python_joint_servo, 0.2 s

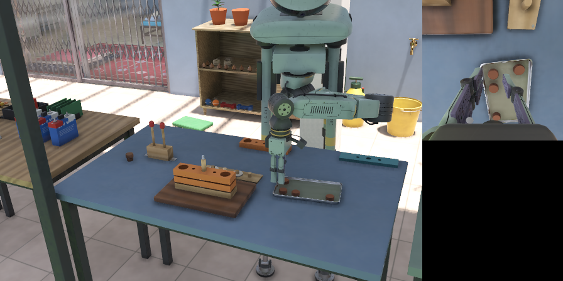R joints -55 96 76 120 -103 -99 37, 629 -39 72, 0 -1 -100, -97 23 0, 39. Torso joints 589. Base. Camera 1984 62 826, -88 -22 -42, -21 98 -6
arm.servo_j([-0.967, 1.678, 1.323, 2.102, -1.791, -1.723, 0.639])
arm.gripper.move(0.039)
torso.move(0.589)
base.move(0.000, 0.000, 0.000)

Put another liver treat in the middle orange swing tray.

arm.servo_j([-0.976, 1.673, 1.328, 2.106, -1.784, -1.725, 0.645])
